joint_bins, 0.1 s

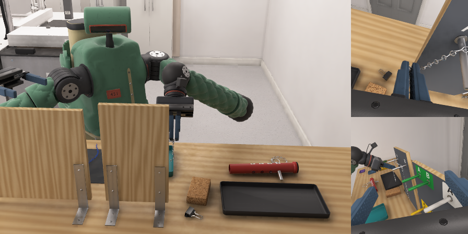R joints -6 71 53 128 -81 52 1, 558 -513 357, 86 50 -7, 50 -86 4, 110. L joints 83 11 -57 95 -130 79 37, 854 -205 236, 65 -48 -59, -60 -80 0, 4. Torso joints 452. Camera 1624 -760 764, -73 53 -44, 58 81 1

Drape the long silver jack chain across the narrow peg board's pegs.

128 128 128 128 128 128 128 255 128 127 127 129 127 128 129 0 128
